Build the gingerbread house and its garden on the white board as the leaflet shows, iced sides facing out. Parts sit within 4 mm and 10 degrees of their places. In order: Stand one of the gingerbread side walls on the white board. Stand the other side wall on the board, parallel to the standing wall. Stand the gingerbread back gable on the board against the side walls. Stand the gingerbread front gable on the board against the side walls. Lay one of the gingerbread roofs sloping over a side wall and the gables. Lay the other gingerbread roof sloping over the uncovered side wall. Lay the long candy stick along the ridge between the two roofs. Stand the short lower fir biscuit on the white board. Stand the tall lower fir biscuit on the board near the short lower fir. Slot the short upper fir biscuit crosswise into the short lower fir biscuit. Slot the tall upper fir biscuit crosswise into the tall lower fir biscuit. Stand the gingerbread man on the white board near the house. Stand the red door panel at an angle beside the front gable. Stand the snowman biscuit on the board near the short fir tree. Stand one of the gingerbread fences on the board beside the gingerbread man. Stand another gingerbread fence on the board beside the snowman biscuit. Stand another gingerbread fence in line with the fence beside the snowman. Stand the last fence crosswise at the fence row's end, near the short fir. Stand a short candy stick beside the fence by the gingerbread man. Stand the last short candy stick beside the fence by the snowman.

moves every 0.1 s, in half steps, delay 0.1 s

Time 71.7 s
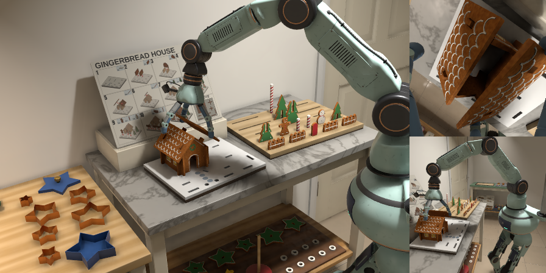C526 R480656583481597484578525558142t500418644i581541641m419541641e565559561

hold
hold
hold
hold
R500502500
R498504501502498499500
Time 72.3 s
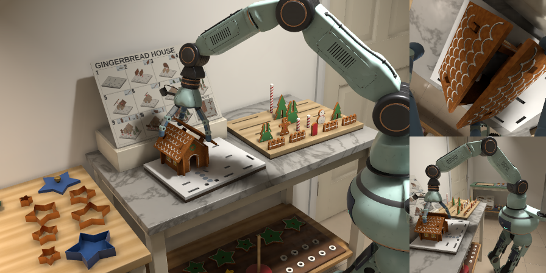C526 R479657582481597484578525558142t500418644i581541641m419541641e564560560

R496506498
R493506497
R492506496
R494508495
R494508495
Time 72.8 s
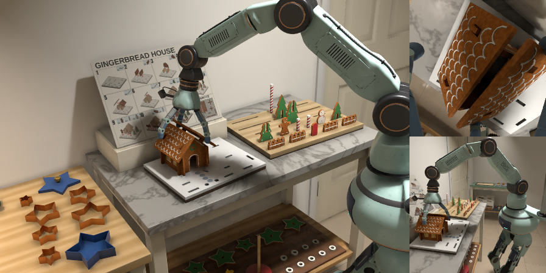C526 R478659581481597484577524558142t500418644i581541641m419541641e562561560

R494508495
R495506496
R496504498
hold
hold
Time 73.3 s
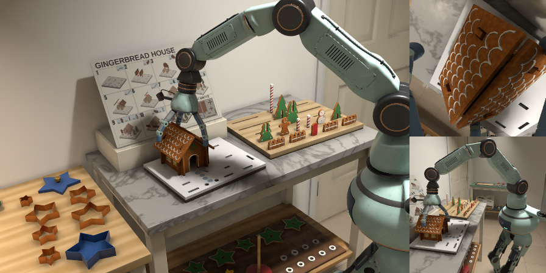C526 R476660580481597485577524558142t500418644i581541641m419541641e561562560

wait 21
Ri486495506m515495506
Rt500494497i492499503m508499503
Rt500486492i502505497m498505497
Rt500482489i508508493m492508493
Rt500486492i508509493m491509493
Ri506508494m493508493
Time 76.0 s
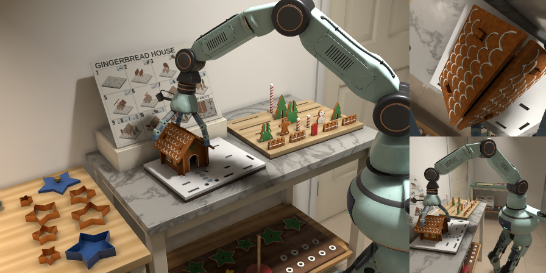C526 R476661580481597484577524558142t500403636i585546637m415546637e561562560

Ri502504497m498504497
Ri500502499
R501496502
R504482502
R508466504
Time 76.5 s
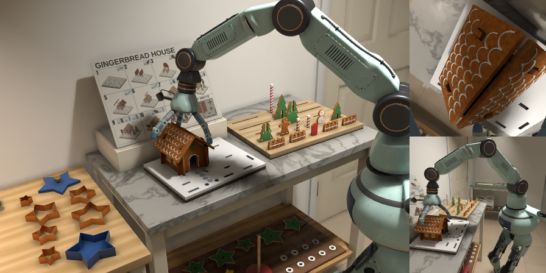C526 R476660580481597484577524558142t500398633i587551634m412551634e561562560

R513450508502500499500
R520442515502494496500t500509507i493496506m507496506
R535442530507482493500t500513510i489493509m511494509
R545444542512468489500t500513509i490494508
R550456545516458484500t500513508i489494508m512493509
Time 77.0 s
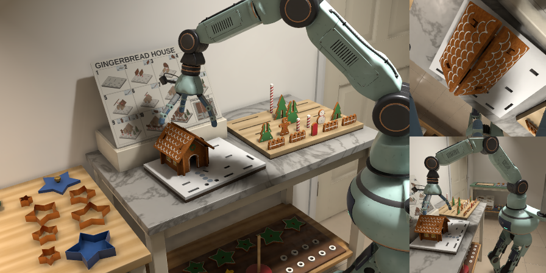C526 R483646585486598487572519566142t500407641i581547640m418547639e566557560

R547472543518450480500t500511505i490494506m512493506
R541484539516448477500t500509503i490494504m512493504
R538490537513448477500t500507501i490494502m511494502
R535494534512448475500t500505500i489493501m511494501
R533496533512448475500i490494500m510494500
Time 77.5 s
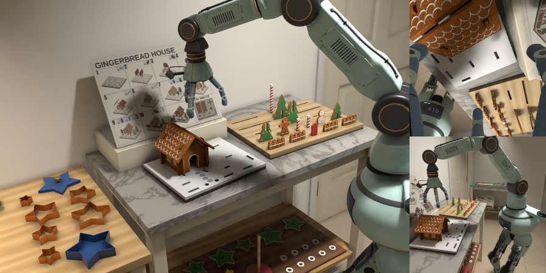C526 R495640597507600499535498594136t500422647i566538647m435537647e567556561

R531498532509448474500t500505500i490494500m509494500
R531498532505450472500t500509500i490495500m509495500
R533500533504450471500t500510500i490494500m510495500
R531502535501450470500t500509500i490494500m510495500
R533506533500450468500t500508500i490494500m509495500
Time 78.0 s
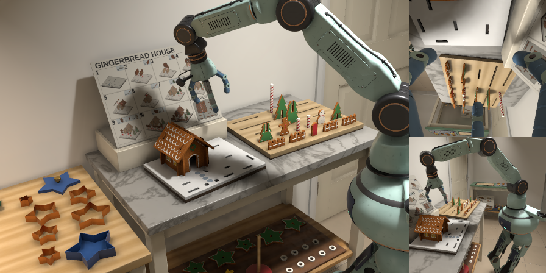C526 R504639607528595514485490598106t500434647i550529647m450529647e564560562

R531506535500452468500t500508500i490494500m510494500
R531506535497452468500t500509500i490494500m510494500
R530506533495452465500t500509500i490494500m510494500
R533508533494454463500t500510500i489494500m510494500
R530510533492456464500t500509500i489494500m511494500
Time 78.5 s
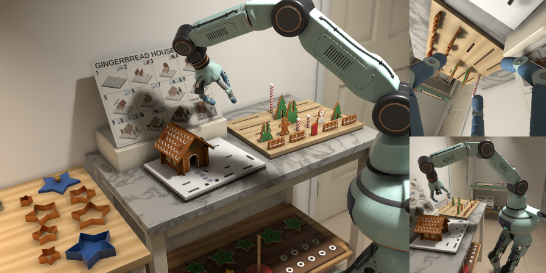C526 R514640617546584529441505581075t500447647i536521647m464521647e561564564

R531510535491458462500t500511500i489494500m511493500
R531510535490458461500t500512500i490495500m510494500
R530512533490458461500t500513500i495497500m505497500
R531512535489460459500t500513499i496498499m504498499
R531512535486462459500t500510499i499499499
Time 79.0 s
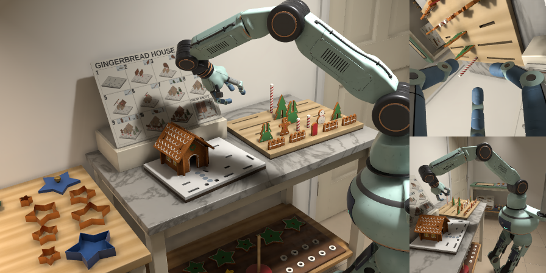C526 R522643627559568543422536550044t500464647i523513647m477514647e559567565

R529514536486462459500t500503499i494496498m506496498
R528514534486464459500t500505500i500499500m501499500
R531514535486466454500t500502499i498498499m503498499
R531516535486468454500t500507498i494496497m506496497
R528516534484470455500t500501500i499500500m501500500
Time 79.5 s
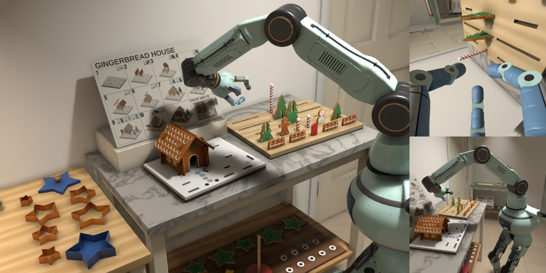C526 R531646637566549557433572517032t500473646i520511646m481511646e557571567

R528516534483470454500t500504499i495498498m505498498
R528516534484472452500t500499501i502502501m498501501
R529518536483472451500t500500501i504503502m495503502
R529518536483474451500
R529518536483476451500
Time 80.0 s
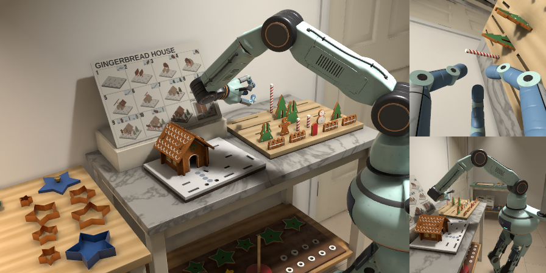C526 R539650648566529569470595489030t500475646i519511646m481511646e556575571

R529520539484476448500
R532522543484478448500i501500500
R534524547485480450500
R540526555486482451500
R542530561487484456500
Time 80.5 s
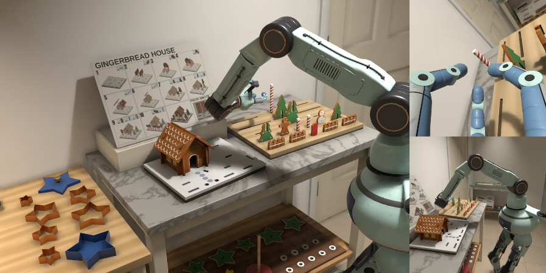C526 R547655660560509579521594474034t500475647i521512646m478513647e556582577

R537524557491490470500
R533516548496494483500
R525510536500496493500
R517504525501498497500
R509500513
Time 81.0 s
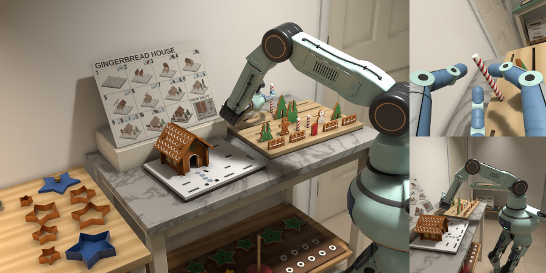C526 R556660673555501583542586471034t500475647i521512646m478513647e559588587

hold
hold
R501500502
R511500517499500503500
R523500533498500504500
R524500535
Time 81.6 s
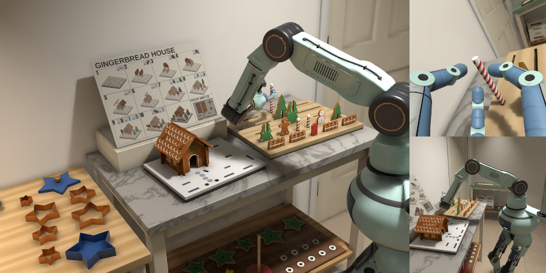C526 R557660676555501583542586471034t500475647i521512646m478513647e560588589

R519500528t500505500i496498500m504497500
R510502515
Rt500505500i496498500m505497500
Rt500505500i496498500m505497500
Rt500505500i496498500m505498500
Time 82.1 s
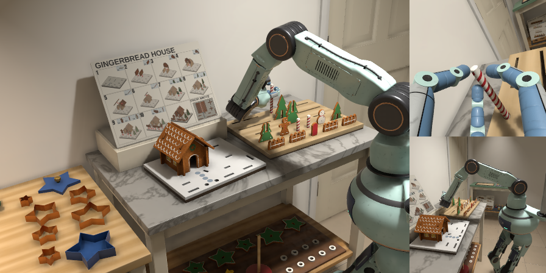C526 R561660682555502583541586470025t500480647i518511647m482510647e563588592

Rt500505500i496498500m505497500
Rt500505500i496497500m505497500
Rt500505500i500499500m505497500
Rt500499500m506497500
Ri500500499m506497499
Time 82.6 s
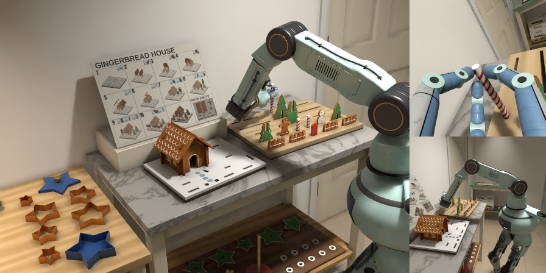C526 R561660682555502583541586470015t500486647i516509648m487507647e563588592

Rt500498500m507497499
Rt500501500i497499499m504499499
Rt500505498i492496497m507497496
Rt500508496i488494494m510495493
Rt500509496i486493493m512494492
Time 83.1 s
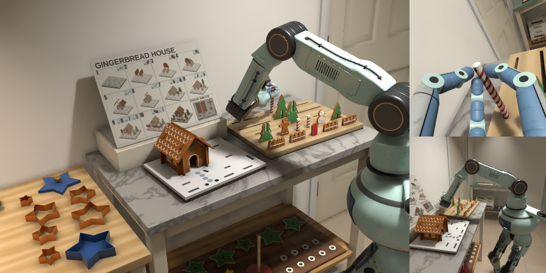C526 R561660682555502583541586470012t500486647i517509647m492504647e563588592

hold
R500496500m510498495
R500484500t500505498i487493494
R500468500
R502448499
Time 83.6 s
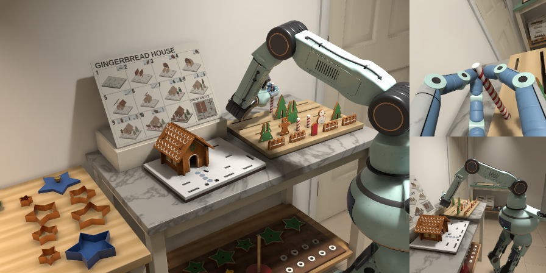C526 R561659682555502583541586470007t500490645i515508647m493501645e563587592

R498434494499502503500
R488422475501504509500
R473418450501506516500
R456428421503512532500
R443440403505518550500
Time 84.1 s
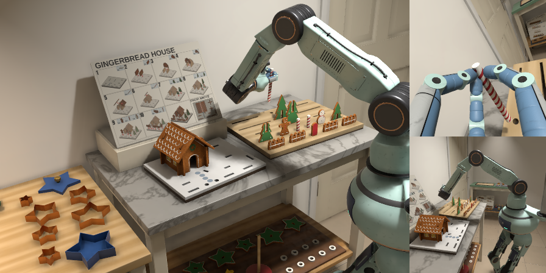C526 R559641676557506582534589470007t500490645i515508647m493501645e566573584

R438460399505522560500
R436472403504526565500m511499495
R437482405504530565500
R437488405501532565500
R436494406499534566500t500505497m510496494
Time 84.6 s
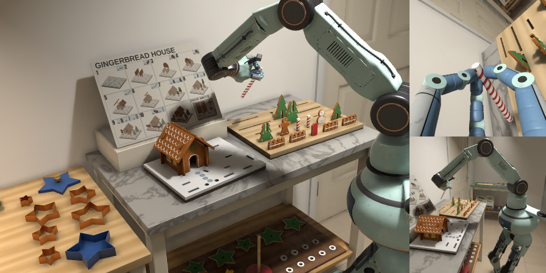C526 R543631649561536570477593472007t500490645i516508647m493502646e567560567

R436498406498534564500
R434502407494536562500
R434506407491538562500
R434510410490540560500
R432512408487542559500
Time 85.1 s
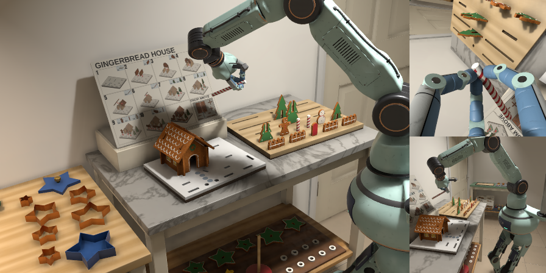C526 R526631623549571550423562486007t500490645i516508647m494501645e569554558

R432514408483544557500
R432516411478546553500
R429520410475546551500
R428522409472546548500
R425528404472540541500
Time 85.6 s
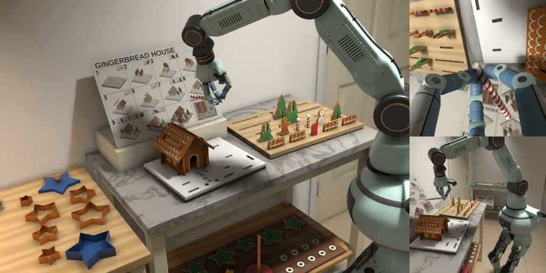C526 R507636597521595522403518517007t500490645i516508647m494501645e572550554

R424532407475532531500
R435534423485522520500
R449534443491512511500
R470534467495504506500
R489532488
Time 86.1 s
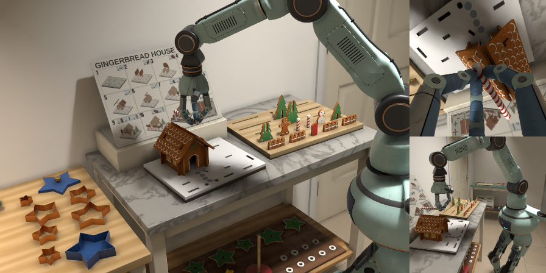C526 R489644574501600502408500540007t500490645i516508647m493501645e568552551

R497518499
R500506500
hold
hold
R498500501
